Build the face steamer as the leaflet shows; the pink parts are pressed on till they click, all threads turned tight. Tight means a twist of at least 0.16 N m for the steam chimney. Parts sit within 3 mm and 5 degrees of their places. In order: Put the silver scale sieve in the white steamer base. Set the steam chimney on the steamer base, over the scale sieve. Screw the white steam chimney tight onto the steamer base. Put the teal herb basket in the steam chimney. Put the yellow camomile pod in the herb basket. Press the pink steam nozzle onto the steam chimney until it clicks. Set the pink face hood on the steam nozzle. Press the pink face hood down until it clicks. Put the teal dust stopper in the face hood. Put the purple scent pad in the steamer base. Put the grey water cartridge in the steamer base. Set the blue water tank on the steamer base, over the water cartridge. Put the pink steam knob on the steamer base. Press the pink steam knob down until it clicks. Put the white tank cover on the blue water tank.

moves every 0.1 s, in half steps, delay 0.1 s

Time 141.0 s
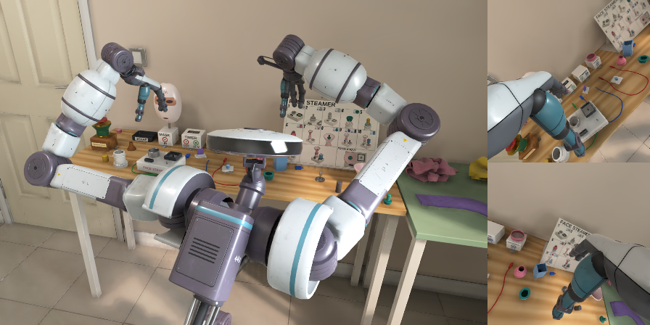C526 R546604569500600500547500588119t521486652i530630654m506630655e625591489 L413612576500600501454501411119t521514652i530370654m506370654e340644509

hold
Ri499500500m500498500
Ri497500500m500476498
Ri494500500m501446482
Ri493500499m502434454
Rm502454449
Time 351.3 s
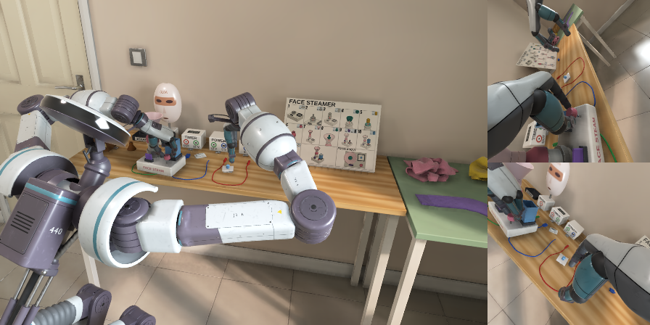C526 R491647556500600499489500599036t521519653i521597655m509554593e548636439 L424658579505594534400507496008t521461653i523420654m509444579e289624599

L497510499
L497510499
L497510499
L498510501
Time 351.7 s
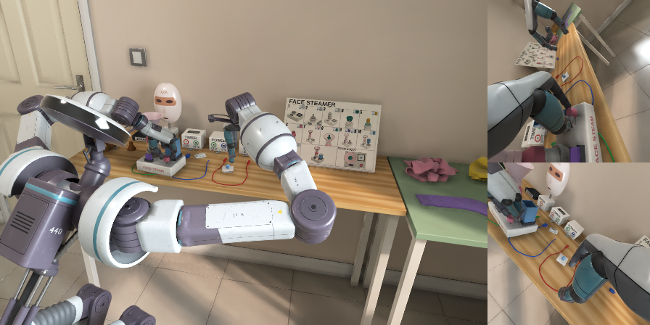C526 R491647556500600499489500599036t521519653i521597655m509554593e548636439 L424660579504594535400506496008t521461653i523420654m509444579e288625599

L498510501
L500512500
L500512500
L500510500
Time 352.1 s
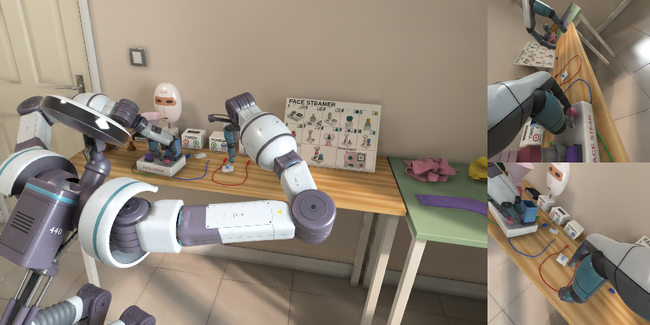C526 R491647556500600499489500599036t521519653i521597655m509554593e548636439 L423662579504594535400506496008t521461653i523420654m509444579e288626599

L500510500
hold
L500504500
hold
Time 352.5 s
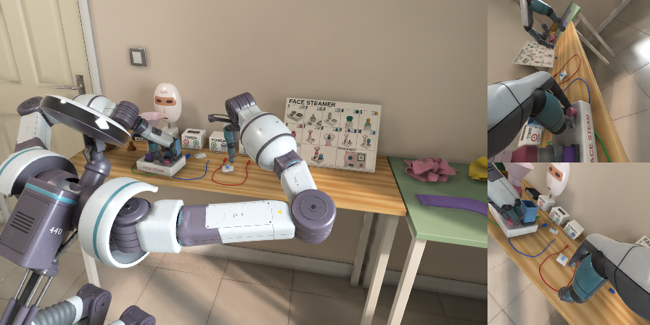C526 R491647556500600499489500599036t521519653i521597655m509554593e548636439 L423664579505594535400506495008t521461653i523420654m509444579e288626599

hold
L500500500498502501500t501493498i501507498e501508502
L500498500t500498500i500503500
Lt500501500i500499500
hold
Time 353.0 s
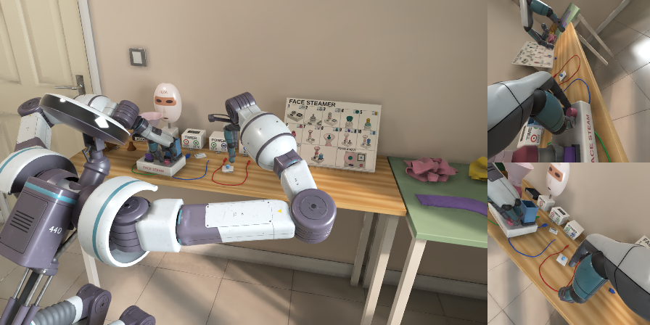C526 R491647556500600499489500599036t521519653i521597655m509554593e548635438 L423663579504594534400506496010t521462653i523419654m509444579e288627599

Lt500501500
L500498500502498499500i500499500
L499492498501498490500t500503500i499497500
L499486498501500480500
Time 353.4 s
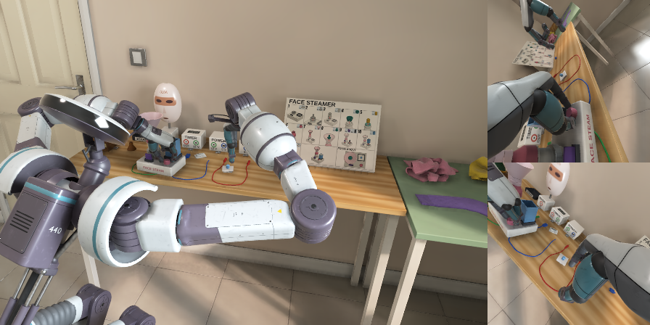C526 R491647556500600499489501599036t521519653i521597655m509554593e548635438 L423663579505594535400507496012t521463653i523418654m509444579e288627599

L496482498501500476500t501503500i500498500m500501502
L496482498501500476500t501503500m500501507
L499490498501500483500t501503500m500500507
L500498500m500500508
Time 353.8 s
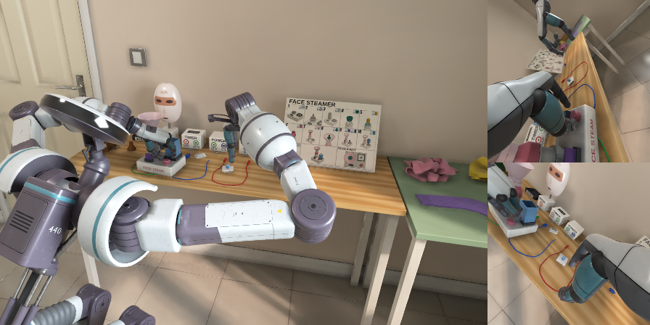C526 R491647556500600500489500599036t521519653i521597655m509554593e548635438 L423660578520592535403522496016t521467653i523415654m509446584e280630596

Lm500500503
Lt500501500m500500503
L500500500m500500503
Lt500497500i500502500m500500504
L500500500500502500500t500496500i500503500
hold
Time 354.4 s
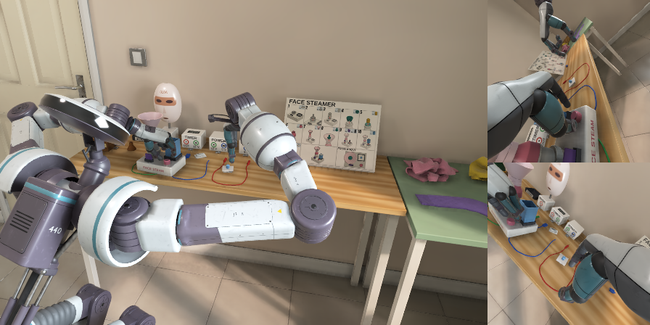C526 R491647556500600499489500599036t521519653i521597655m509554593e548635438 L424660579521591535403524496017t522468653i523415654m509446591e279631596

L500500500500500500500t500497500i500503500
Lt500497500i500503500
Li500503500
Lt499497500i500503500
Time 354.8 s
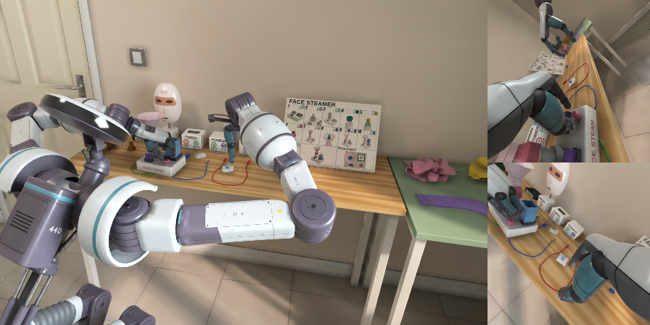C526 R491647556500600499489500599036t521519653i521597655m509554593e548635438 L424660579521591535403524496011t522464653i523419654m509446592e279631596

Lt499497500i500503500
Lt500497500i501503500
Lt500497500i500504500
L500502500t500497500
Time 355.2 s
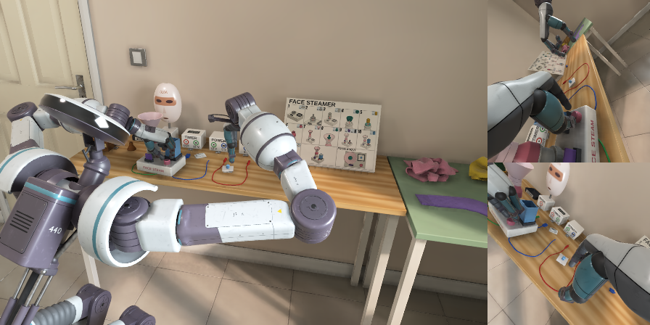C526 R491647556500600499489500599036t521519653i521597655m509554593e548635438 L424660579521591535403524496006t521461653i523422655m509445593e279631596

L500506500t500497500i500503500
L500510500t500497500i500504500
L500514500t500497500
L501516502t501497500i501504500e502518503
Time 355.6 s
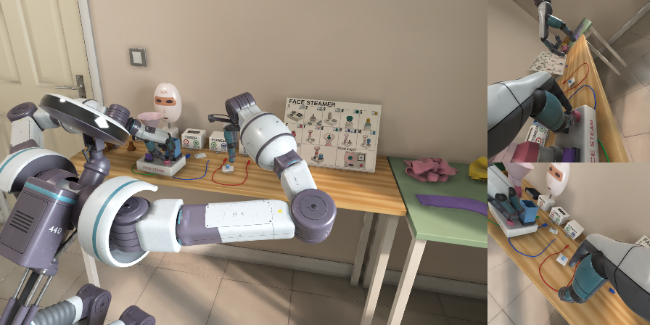C526 R491647556500600499489500599036t521519653i521597655m509554593e548635438 L424660578521591535403524496000t521457653i524427655m509445593e278631596

L501520502t501497500i500504500e499518503
L504524502i501504501
L505526504499500498500t503498501i501505500
L506532506t503498501i501506499
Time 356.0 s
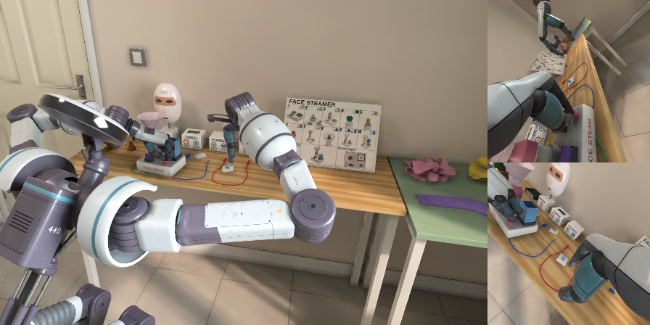C526 R491647556500600500489500599036t521519653i521597655m509554593e548635438 L423661578521591536403524496000t518453652i524430656m509445593e278633596

L506536506t504497501
L506538506t504496501
L507536507t505499500i501504499
Lt506492497i502513496m500500499
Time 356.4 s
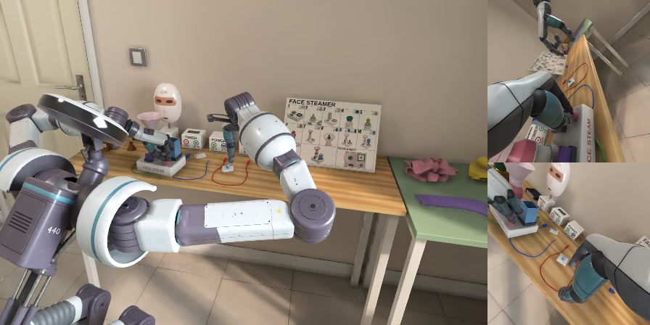C526 R491646555500600500489500599036t521519653i521597655m509554593e548635438 L423661578522590536403525496000t516452653i524431656m509445593e278633595

Lt507483494i504523492m500501496
Lt507476492i505528489
R504504507t500502500i500497500 L507532507m500500496
R505506518498498501500t500506500i501494500 L507514507t508478492m500500496
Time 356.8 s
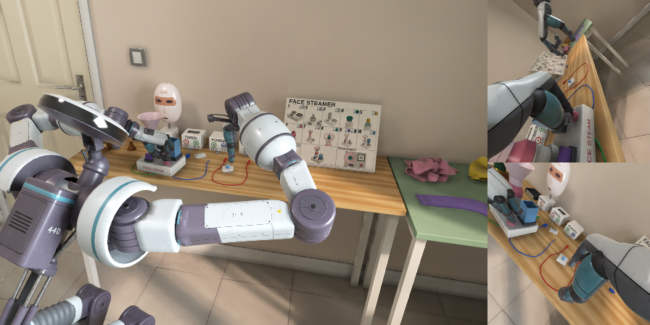C526 R491647555500600500489500599036t521519653i521597655m509554593e548635438 L423661578523590536403526496000t516451652i525433656m509446589e278633595

R505510533499498503500t500509500i501491500 L507494507m500500496
R504516557500496507500t500511500 L504480507e507490500
R503520577502496511500t500509500i501493500 L501470502498500501500m500500496e507486500
R502526597502492513500t500504500i501494500 L493458497498498501500t507477492m500500496e501480497
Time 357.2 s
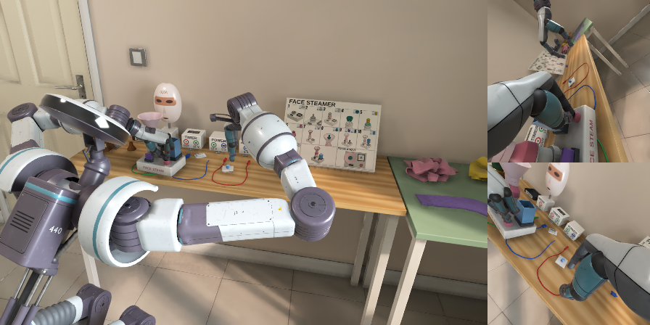C526 R492648562498600499487500599024t521527654i522589655m509554593e548636443 L424660579522591535403525496000t517450652i526440654m509446585e278632596

R503532603501492516500t500500499i500497499 L483452497497496502500m500500496e490474492
R502542594502492513500t500505499i500494499m500500499 L466454496495494503500m500499497e479478483
R499542575502494511500t500501500i500499500m500500501 L451458494493494504500t507482494i502516493e464482474
R494548549503496508500t500502500i500498500m499500500 L428464492492492505500t507484494i502514494m500499500e444494462
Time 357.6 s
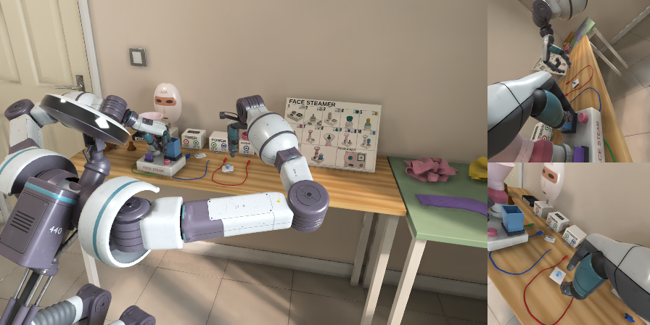C526 R492655581488599499482499598016t521532653i523583654m509554592e547640458 L420651578520592533403523493000t516449652i526439654m509446580e277627594

R493550533503498508500t500499500i500501500m500500501 L412468493490490507500t507482494i503516493e425500451
R492546517502498506500i500501500 L400474496489488505500t507481493i503518493m500499499e413508437
R494536506 L394480503487488506500t506489496i502510496m500499497e409518431
R496522501 L390488508486486507500t505497499i500502499e414526427
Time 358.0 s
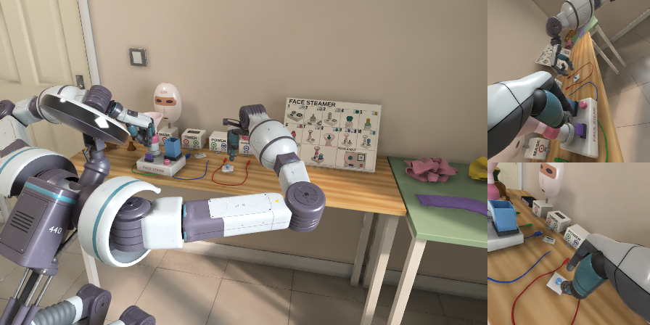C526 R490664589482598499480497598014t521533653i523582655m509554593e547644463 L404644576515595529403519485000t516449652i527438654m509445579e262627584

L391492512484486508500t503501500i498498500m500500501e418532427
L390496515484486508500t503499499m500501504e422534422
L389498520486486507500t503499499m500501505e428538420
L390498522486486507500m500501505
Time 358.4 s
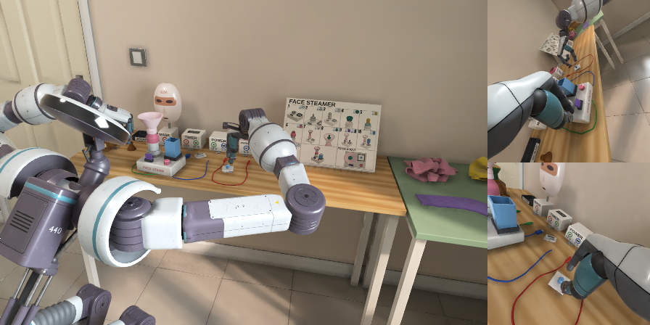C526 R490667589482598499479497598015t521533653i523582655m509554593e547646462 L381643578508598520404513475000t517450652i527436655m509444579e245634569

L389500525486486507500
L389500525486486507500m500500502
L391502526486486507500m500500501
L391502526484488505500m500500501
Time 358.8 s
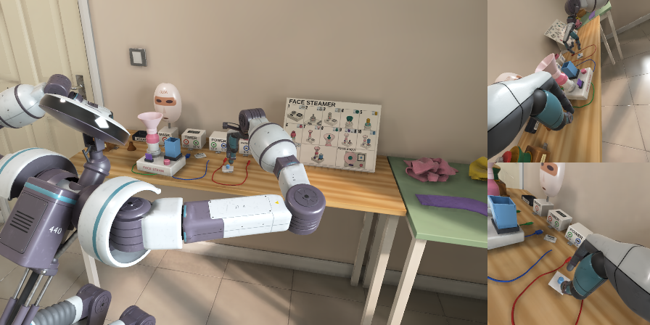C526 R490667589482598499479497598015t521533653i523582655m509554593e547646462 L359642582504599511407507465000t518451652i527436655m509445584e232642552

L393502527486488504500
L401502524489490505500e473524434
L414504518491492504500
L437502513493494504500
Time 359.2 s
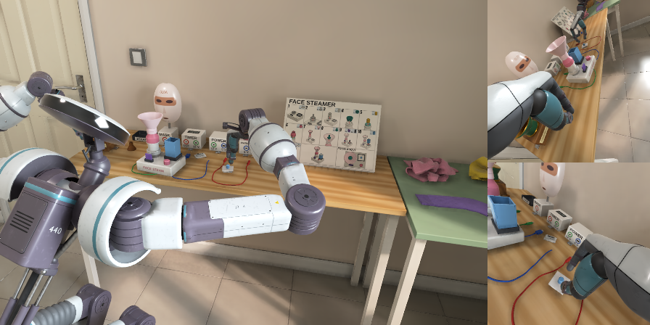C526 R490667589482598499480497598015t521533653i523582655m509554593e547646462 L337643586501600502410502457000t518451652i527436655m509445585e225648537

L458500509497496502500
L482500505
hold
hold
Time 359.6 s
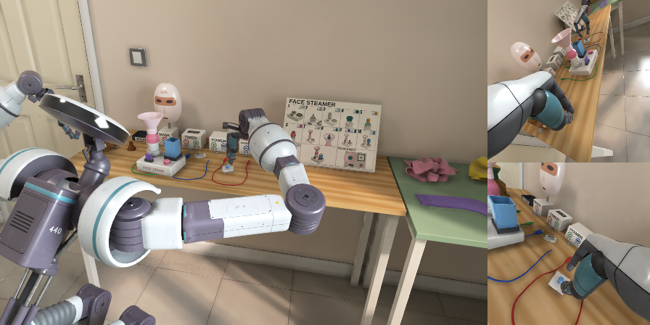C526 R490667589482598499479497598015t521533653i523582655m509554593e547646462 L328643588500600499411500455000t518451652i527436655m509445585e222651531

R500504500
R497510499
R496520498
R493526497503498501500
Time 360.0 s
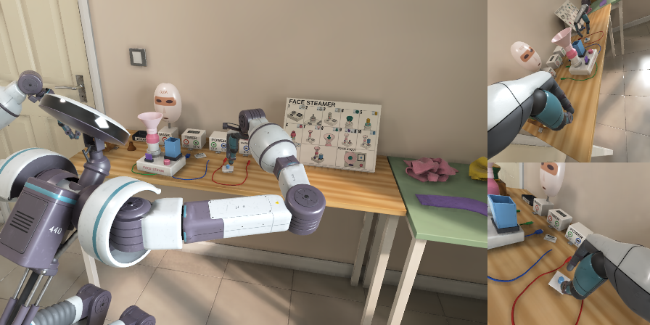C526 R489668589482598499479497598015t521533653i523582655m509554593e547646462 L328643588500600499411499455000t518451652i527436655m509445585e222651532

R493528497
R494528499
R497522499
R498516501
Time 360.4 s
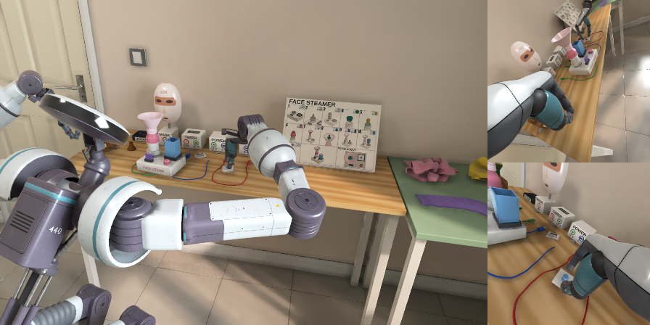C526 R488673589482598500479496598015t521533653i523582655m509554593e547649461 L328643588500600499411499455000t518451652i527436655m509445585e222651532

hold
hold
R500500500
hold
hold
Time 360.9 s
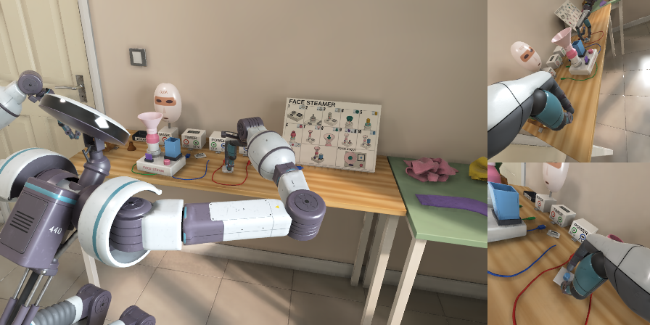C526 R488675589482598500479496598015t521533653i523582655m509554593e547650461 L328643588500600499411499455000t518451652i527436655m509445585e222651532

Rt500503500i500498500
Rt500504500i500496500
Rt500504500
Rt500504500i501496500
Ri501496500
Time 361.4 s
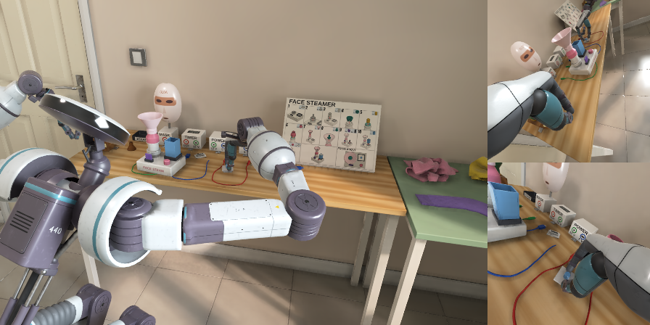C526 R488675589482598500479496598009t522537653i523579655m509554593e547650461 L328643588500600499411499455000t518451652i527436655m509445585e222651532

Rt500498500i501496500
Rt500502499i500497499m500500499
Rt500507498i500494498m500500497 Li501500500
R500494500t501509498i501494498m500499496 Lt502499500
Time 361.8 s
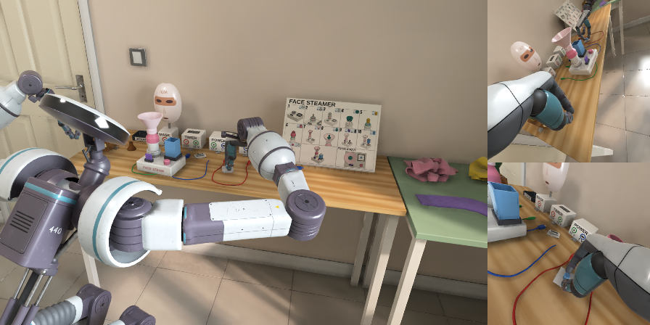C526 R488675589482598500479496598005t522538652i524574654m509554593e547650461 L328643588500600499411499455000t518451652i527436655m509445585e222651532

R500482500500502500500i501494499m500500496
R496466501t501507499m500500496e499478506 Lt502499500i499500500
R488448500499504498500i501493498m500500496 Li499500500
R475432502499506498500t501508498i501492497m500500496
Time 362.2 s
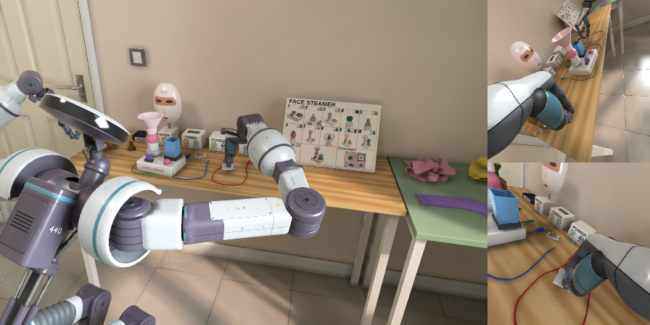C526 R487671589482598500480496598002t522542652i524573654m509554587e547648461 L328643588500600499411499455000t518451652i527436655m509445585e222650532

R459422503500510500500m500500496 Li500501500
R446418505500512500500i501492498m500500496
R435416507500512500500t501508498m500500496e489448541
R426416508500512500500 Lt502498500
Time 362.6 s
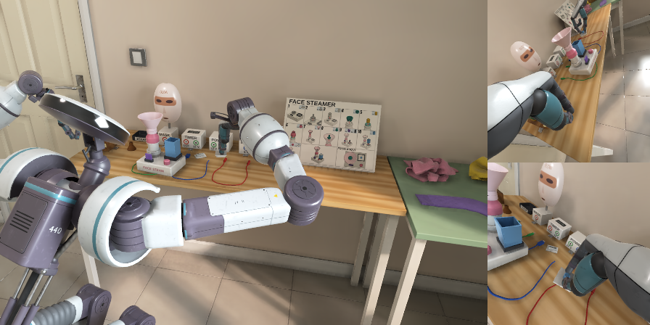C526 R479655590482598502487496599001t522542652i524573654m509554582e546641467 L328643588500600499411499455000t518451652i527436655m509445585e222650531

R421420507500514500500m500501498
R416428507500516500500
R413434509500516500500
R410440509499514498500e467440562
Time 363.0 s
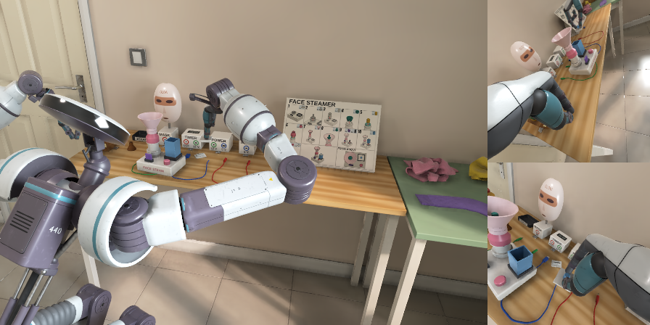C526 R463639591482598503497496600002t522542652i524573654m509555580e542630478 L328643588500600499411499455000t518451652i527436655m509445585e222650532

R406448509499514498500e464438562
R406462509500512500500e460446562
R408480510500512500500e459456561
R419496508500510500500
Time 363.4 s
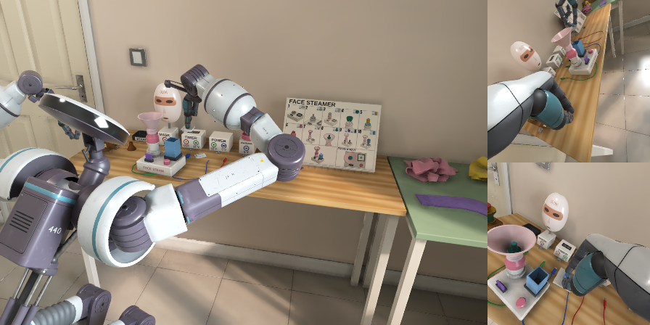C526 R444630593483598504506497600002t522542652i524573654m509555580e534618491 L328643588500600499411499454000t518451652i527436655m509445585e222650532

R430514506500508500500
R444526506503506501500
R460538505501506502500
R476540504500504500500
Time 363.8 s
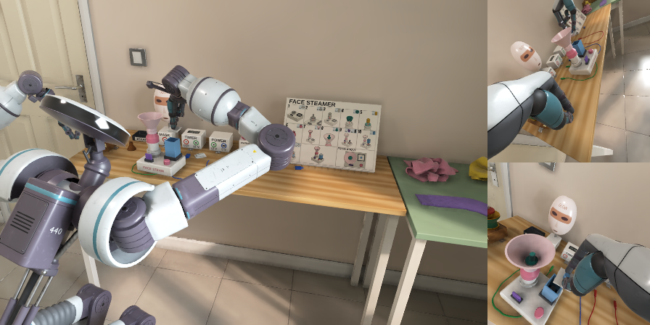C526 R430633595484598506512496599002t522542652i524573654m509555580e528614500 L328643588500600499411499455000t518451652i527436655m509445585e223651532

R489538502500502500500e497506507
R497526499e500504500
R500512500
R502504499
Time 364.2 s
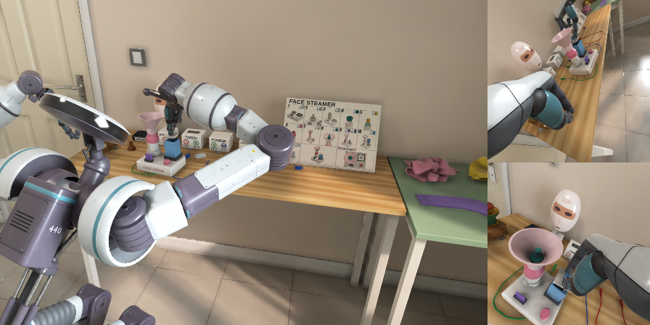C526 R428639595484598506514496599002t522542652i524573654m509555580e527615502 L328643588500600499411499455000t518451652i527436655m509445585e222650531

hold
hold
Li500502499
R500502500500504500500
R502506499501508502500
